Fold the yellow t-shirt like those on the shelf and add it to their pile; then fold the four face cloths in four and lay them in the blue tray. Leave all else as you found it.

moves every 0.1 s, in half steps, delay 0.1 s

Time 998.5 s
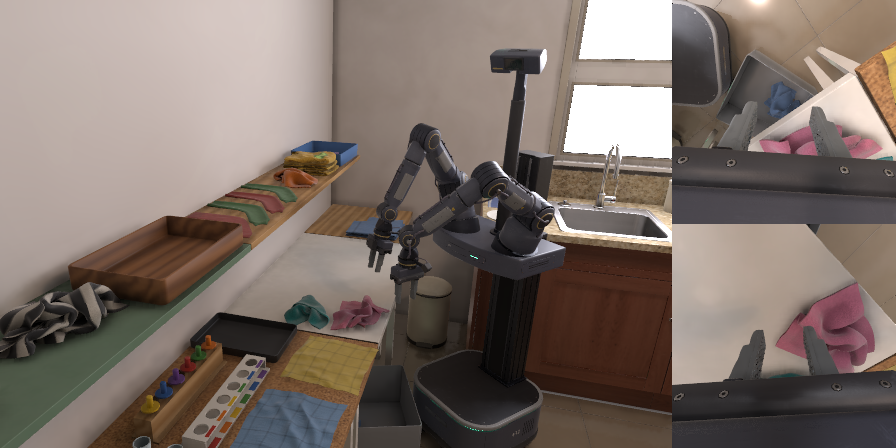C519 R533709692482598490551500414039e580581712 L561706635500600500414500448054e619595626

R436566458500492500500
R434564458500492500500
R436562458498490501500
R436562458498492501500
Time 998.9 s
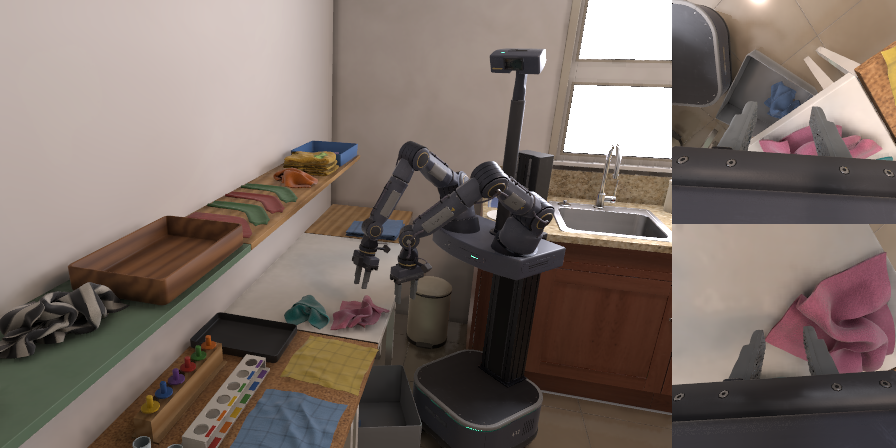C519 R521721684483598489556500417039e570597707 L561706635500600499414500448054e619595626

R440560461498492501500
R458554472
R483538490
R500522500
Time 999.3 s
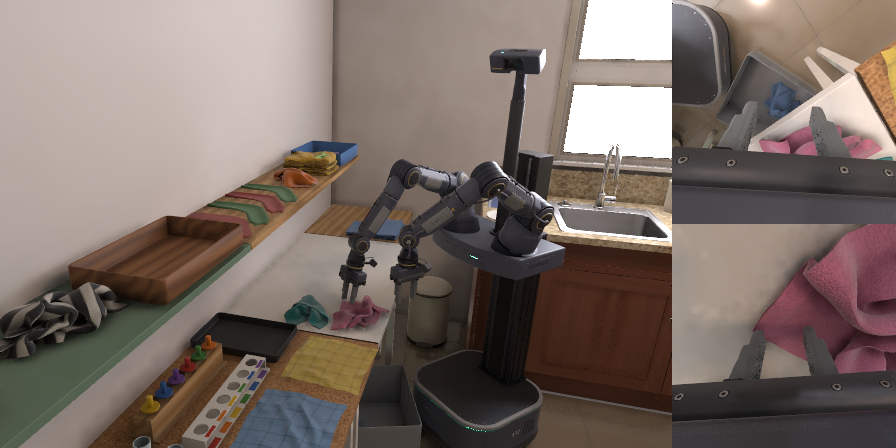C519 R512732678484598488558500419039e565611705 L561706635500600500414500448054e619595626

R503510501
R501504502
R500504500
hold
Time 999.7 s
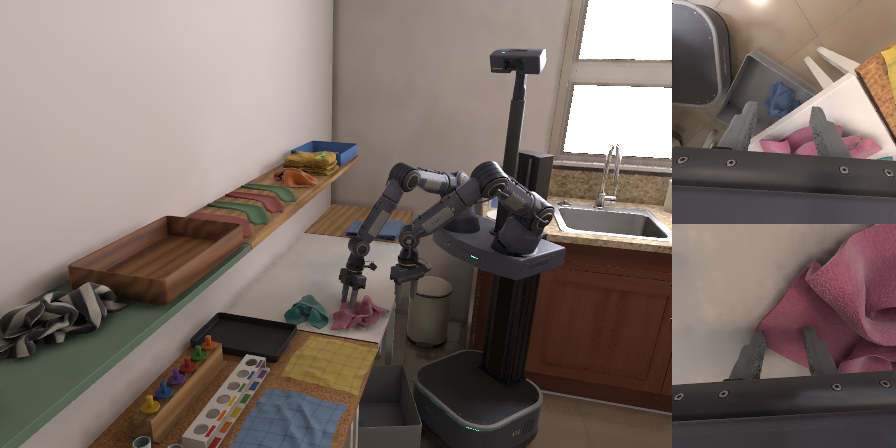C519 R512734678483598488558500419039e564613705 L561706635500600500414500448054e619595626

hold
hold
R503502501500500500496
hold
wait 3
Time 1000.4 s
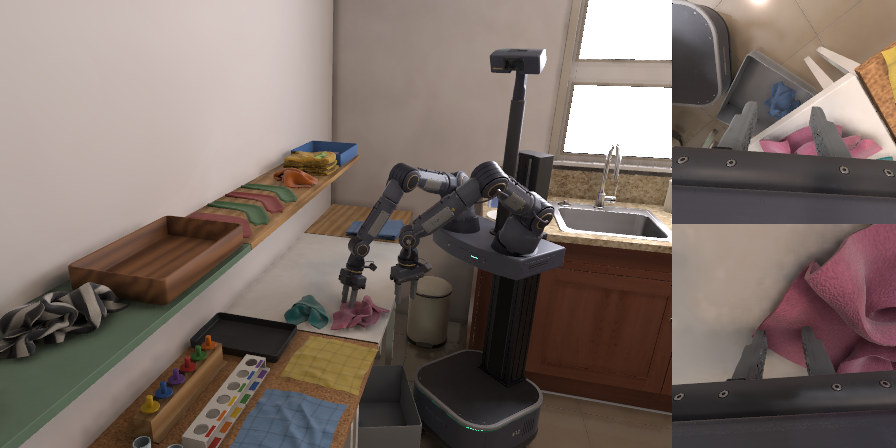C519 R512734678483598488558500419035e564613705 L561706635500600500414500448054e619595626

hold
R502502504500500500496
hold
hold
hold
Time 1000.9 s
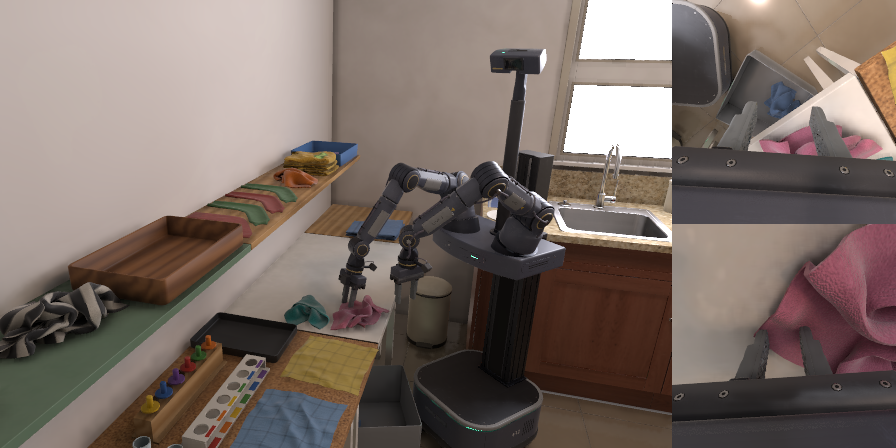C519 R512734678483598487558500419031e564613705 L561706635500600500414500448054e619595626

R503500501500500500496
hold
hold
R502502504
R502502504500500500496
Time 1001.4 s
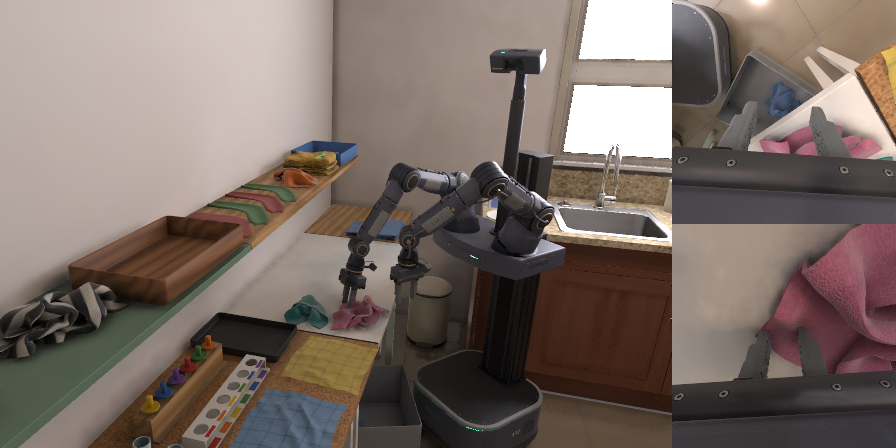C519 R512734678483598487559500419027e564613705 L561706635500600500414500448054e619595626

hold
hold
hold
R503502501500500500495
hold
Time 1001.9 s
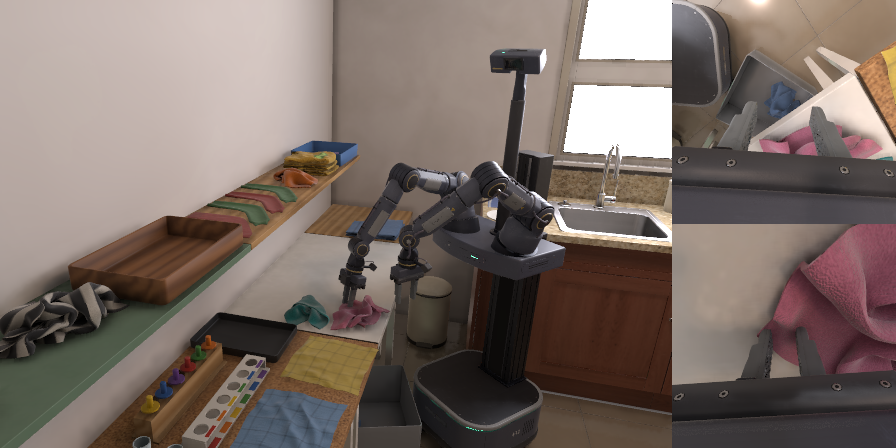C519 R512734678483598487558500419019e564613705 L561706635500600500414500448054e619595626

hold
hold
R503502503500500500497
hold
hold
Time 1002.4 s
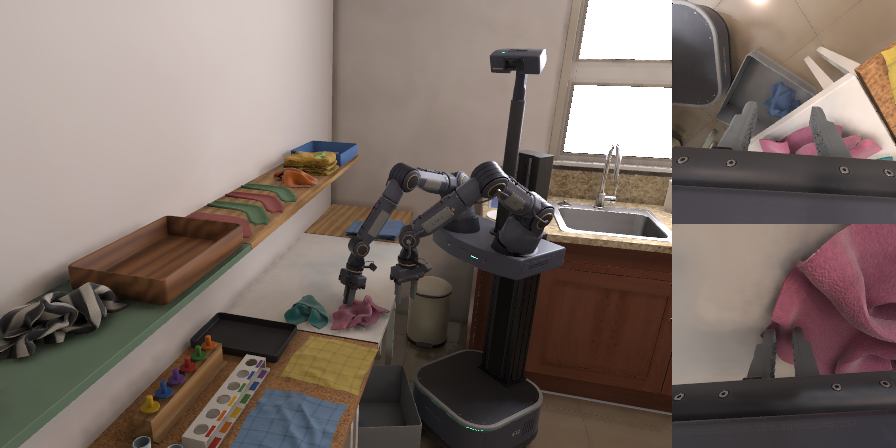C519 R512734678483598487559500419016e564613705 L561706635500600500414500448054e619595626

hold
R503502501502500499495
hold
hold
hold
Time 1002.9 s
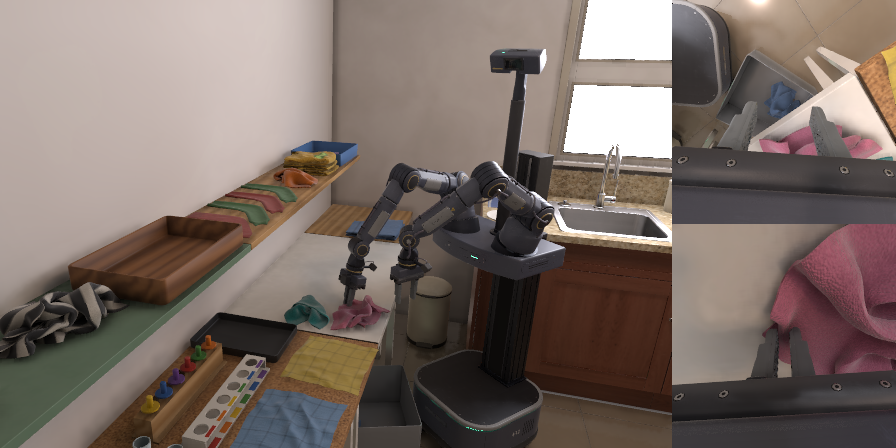C519 R512734678483598488559500419011e564613704 L561706635500600500414500448054e619595626

R502502504500500500494
R502500504500500500494
hold
hold
hold
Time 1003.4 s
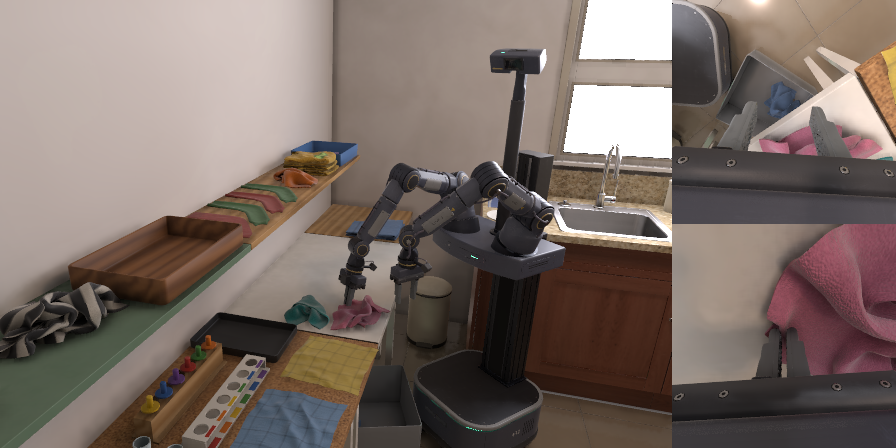C519 R512734678483598488559500419005e564613705 L561706635500600500414500448054e619595626

R503502501500500500490
hold
hold
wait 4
R505474507
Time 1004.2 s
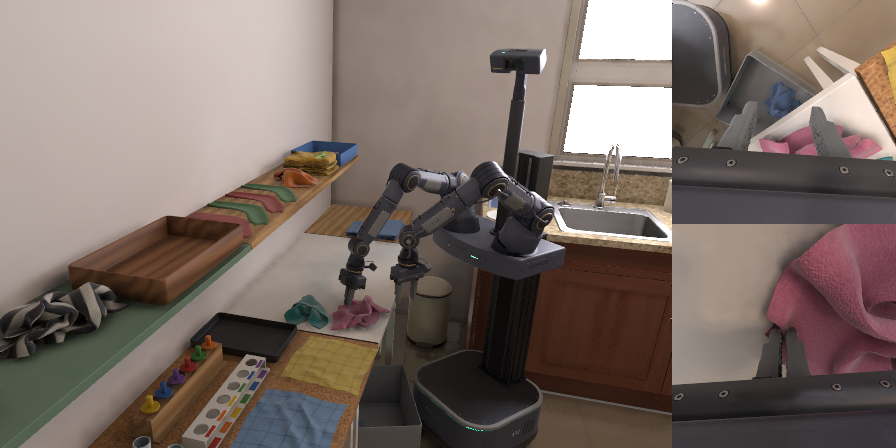C519 R512734678483598488559500419004e564613704 L561706635500600500414500448054e619595626

R507446510
R507428510
R510430513
R513426521500496500500
